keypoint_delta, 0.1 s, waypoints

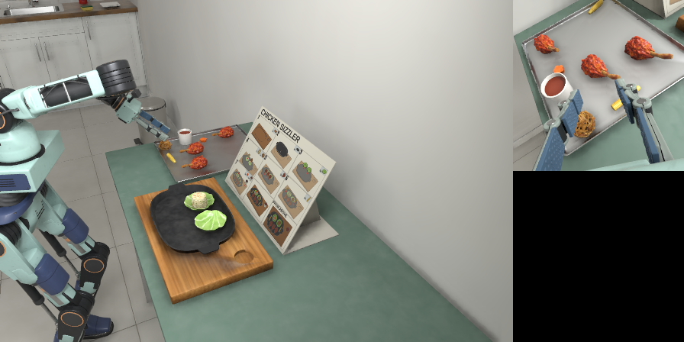R -365 704 1410, 74 67 6, 9 0 -100, 55. Base. Camera 807, 0 53 85, 100 1 0

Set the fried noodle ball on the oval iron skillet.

R468514541499501501499502501 B500499500
